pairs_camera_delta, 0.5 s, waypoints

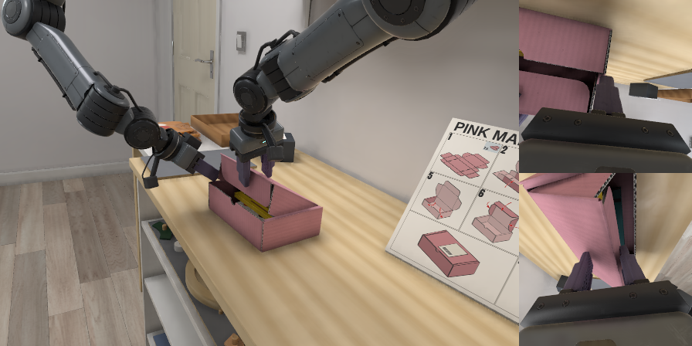R -8 3 811, -3 71 70, -85 35 -39, 45. L -110 2 911, 62 45 64, -57 -30 76, 0. Base. Camera 402, 6 -94 -34

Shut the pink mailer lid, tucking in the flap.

R: position x=-9 y=+22 z=-1 rotation rx=+4.2 ry=+5.9 rz=-5.1 grip=+8 | L: position x=-4 y=+5 z=-1 rotation rx=-0.3 ry=-0.2 rz=+1.0 | base forward=+0 left=+0 turn_left=+0.0
